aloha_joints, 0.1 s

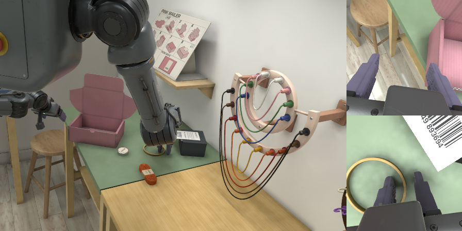R joints 16 17 -8 64 -26 -59 44, 551 -331 17, 27 -6 -96, -22 -98 0, 32. L joints 1 21 -39 96 23 -49 26, 516 167 106, 71 4 -71, 5 -100 0, 76. Torso joints 553. Base. Camera -587 -429 722, 91 6 -42, 13 -98 13
[0.020, 0.363, -0.677, 1.676, 0.409, -0.853, 0.448, 0.81, 0.273, 0.295, -0.148, 1.112, -0.459, -1.028, 0.764, 0.34, 0.553, 0.000, 0.000, 0.000]

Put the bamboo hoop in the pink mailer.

[0.020, 0.362, -0.677, 1.676, 0.410, -0.853, 0.447, 0.81, 0.273, 0.295, -0.148, 1.112, -0.459, -1.028, 0.764, 0.31, 0.553, 0.000, 0.000, 0.000]
